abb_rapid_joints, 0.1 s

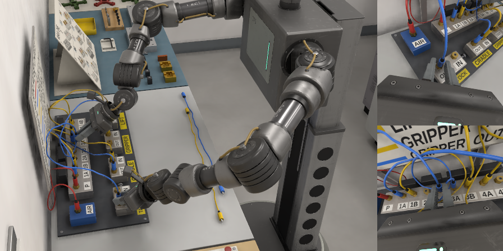R joints 86 6 -117 76 -38 -46 -31, 726 -53 96, 80 3 -60, 4 -100 -1, 12. L joints 82 49 -121 95 -2 -5 -97, 625 243 68, 55 -55 -62, -71 -70 0, 21. Torso joints 755. Base. Camera 686 1341 1135, -19 -78 -59, -97 23 1
T_ROB_R: MoveAbsJ [85.6,6.1,-116.9,75.8,-37.6,-46.4,-31.0], vmax, fine, tool0;
T_ROB_R: g_MoveTo 12.5;
T_ROB_L: MoveAbsJ [81.8,49.4,-120.8,95.3,-1.8,-4.9,-97.4], vmax, fine, tool0;
T_ROB_L: g_MoveTo 21.5;
Set_torso [755.4];
Set_base [0.0,0.0,0.0];

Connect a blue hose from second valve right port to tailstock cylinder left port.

T_ROB_R: MoveAbsJ [83.2,4.4,-114.6,73.2,-42.3,-49.4,-27.1], vmax, fine, tool0;
T_ROB_R: g_MoveTo 0.1;
T_ROB_L: MoveAbsJ [81.7,49.5,-120.8,95.3,-1.7,-4.8,-97.5], vmax, fine, tool0;
